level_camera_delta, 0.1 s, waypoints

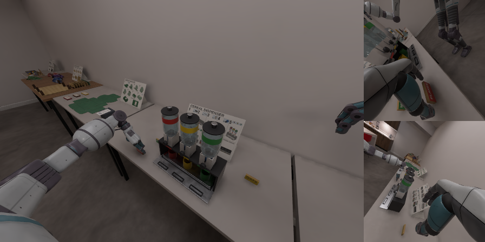R 458 204 224, -16 97 20, -58 -25 77, 67, tips 21 14 153, 30 101 155, 5 102 155. L -305 643 610, 14 98 17, -78 0 62, 59, tips 22 -4 153, 21 -112 155, 9 -55 93. Base. Camera 688, 0 56 83, 100 0 0

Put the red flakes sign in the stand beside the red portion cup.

R500500501t500499500i500500500m500500500 L500511500501501499500t500499501i500500500m500500500 B500501500
